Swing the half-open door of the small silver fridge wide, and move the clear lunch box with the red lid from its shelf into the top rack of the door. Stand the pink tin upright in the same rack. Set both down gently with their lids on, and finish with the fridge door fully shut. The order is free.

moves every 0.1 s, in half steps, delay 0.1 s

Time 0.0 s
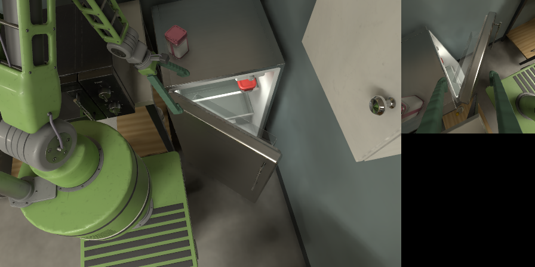C565 R464725400542591502485509402140e418557375

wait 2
R500498500e496500493
Re493504485
Re489506478
Re488508474
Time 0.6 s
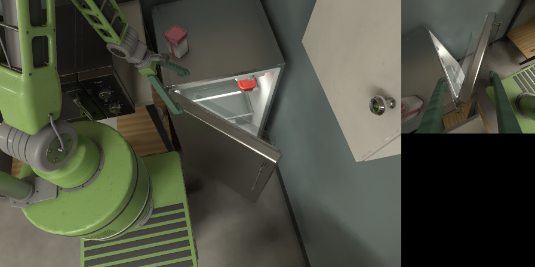C565 R464724400542591502485509402140e417557374

Re487510469
Re484512466
Re483514465
Re483516465
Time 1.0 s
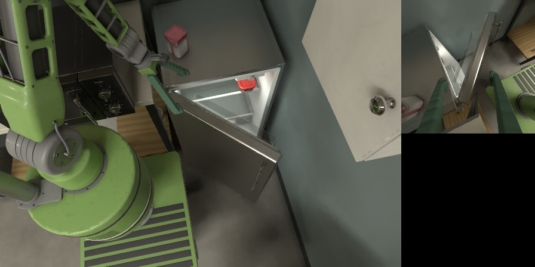C565 R464724400542591502485509402140e414559367

Re484518466
Re484518469
Re488516474
Re490514479
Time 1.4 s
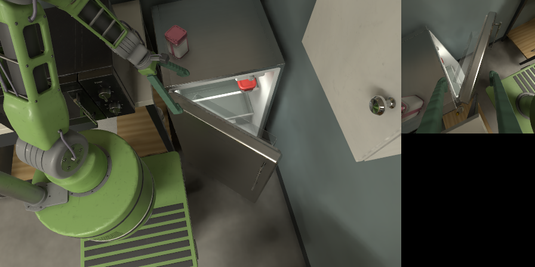C565 R464724400542591502485509402140e410563360

R500502500e493512485
Re495510491
hold
hold
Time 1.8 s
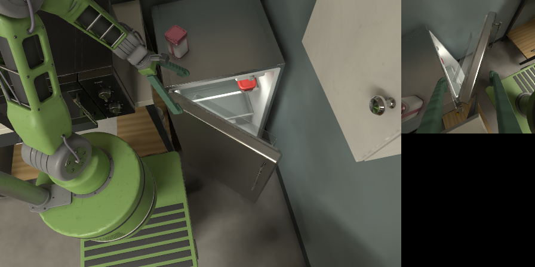C565 R464724400542591502485509402140e409565356

hold
R533506480496506495465
R564508458491512489500
R579510448490516485500
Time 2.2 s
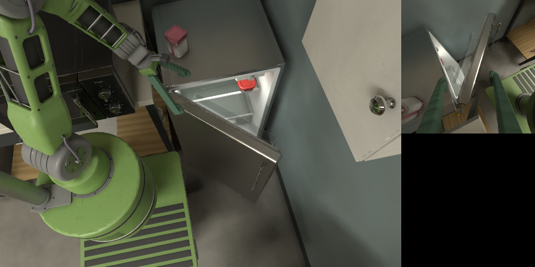C565 R467725398544590500483508402140e410566356

R584510444490518482500
R585510442489518481500
R587510441487518482500
R587510441489518481500
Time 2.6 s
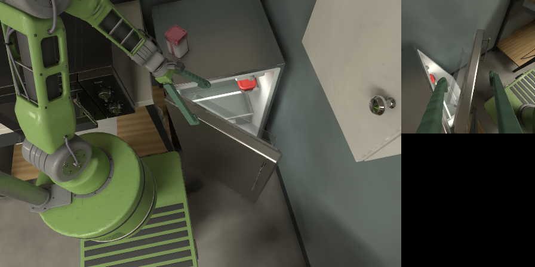C565 R482727388551585489473503404140e419571362

R587510441487516479500
R584510441487516479500
R585510442490516479500
R587510441490516479500
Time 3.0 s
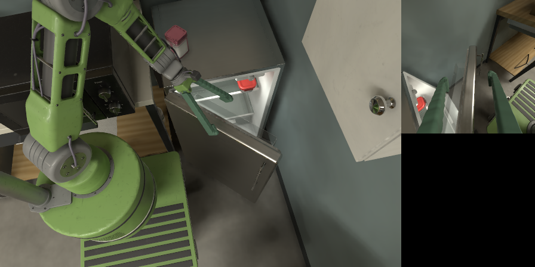C565 R504730373560575472459499409127e431578367

R585512440489516481500
R584512441489516481500
R581514444490516479500
R566538454493510482500
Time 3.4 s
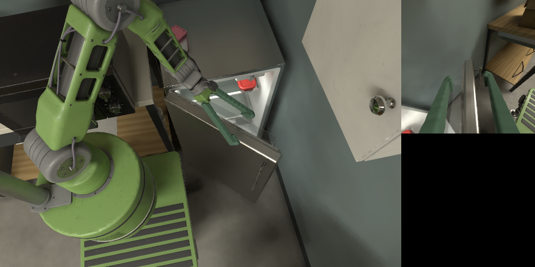C565 R523732360565564459448499415105e445589370

R548562467496506490480
R531574478498502494500
R519574486
R512564492
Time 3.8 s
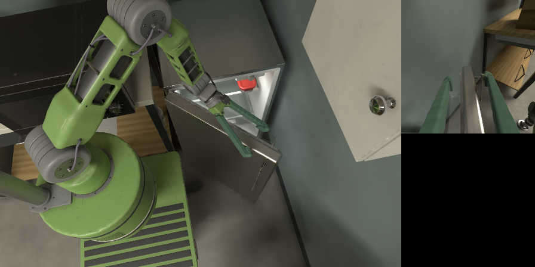C565 R534744352567557452442500418105e458604373

R510550494
R505528496
hold
R498500501
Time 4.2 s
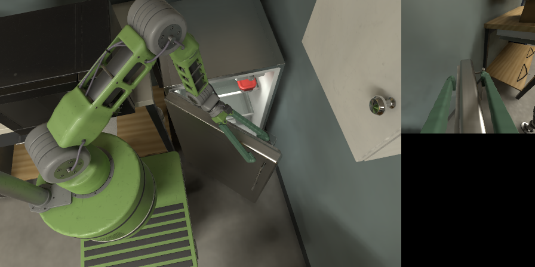C565 R537755350567557452442500418087e463614376

hold
hold
hold
R496500493500502500479
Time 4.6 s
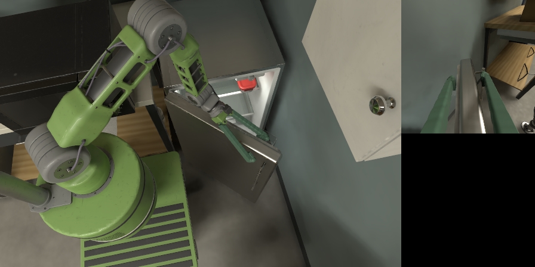C565 R537755350567557453443500418085e463614375

R488498484500504500500
R478498471500510500500
R468500459500514500500
R454500444500518500500
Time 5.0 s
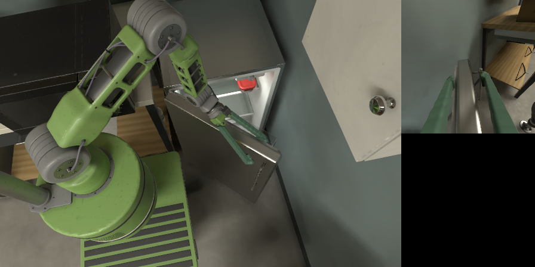C565 R534755347566557450440500420086e463614375

R443500433500522500500
R434500430500524500500
R428500432498524501500
R424500433498526501500
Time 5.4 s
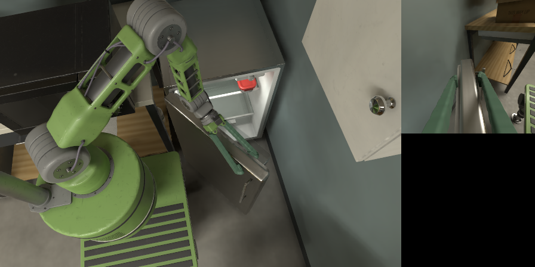C565 R522755333557557441428501431065e464612373

R422500438500526500500
R422500443500526500500
R423500450498526501500
R428500459498522501500
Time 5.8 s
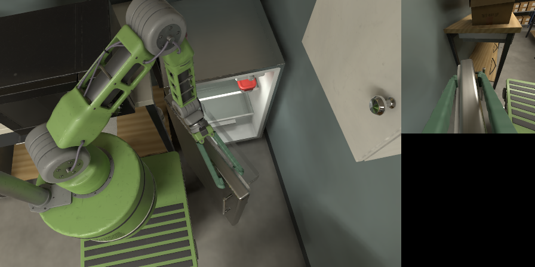C565 R505755319545557431416500446064e464611373

R436502465500520500500
R444500472500518500500
R452500478500514500500
R457500481500512500500
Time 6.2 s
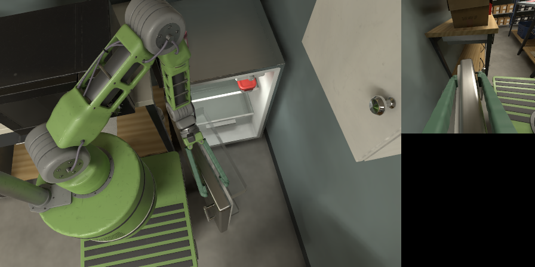C565 R491755311534557425409501459064e463611373

R461500486501512502500
R465500488500510503500
R468500488498508501500
R471500488500508500500
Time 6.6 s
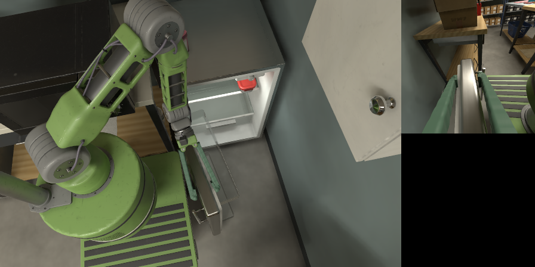C565 R482755308527557423406500467065e462611374

R477500491500508500500
R486500496
hold
hold
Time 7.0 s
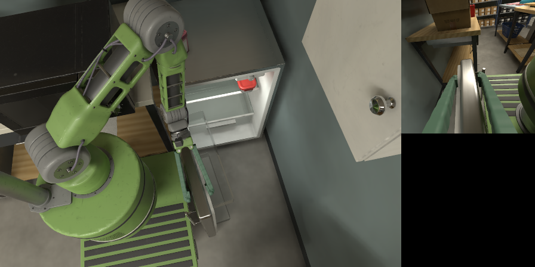C565 R477755306523557421404500472064e462611375

hold
R500494500500500500536
R498484501
R498464504
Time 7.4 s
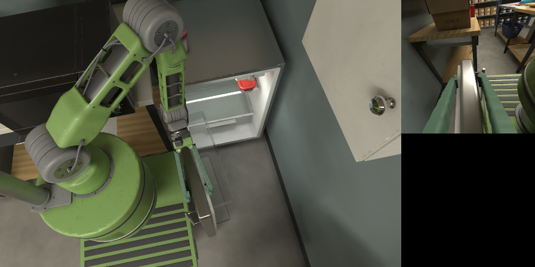C565 R477754306523557421404500472064e462611375

R496446511500502500540
R495432528502508499540
R495426544502516499540
R496446556500526497540
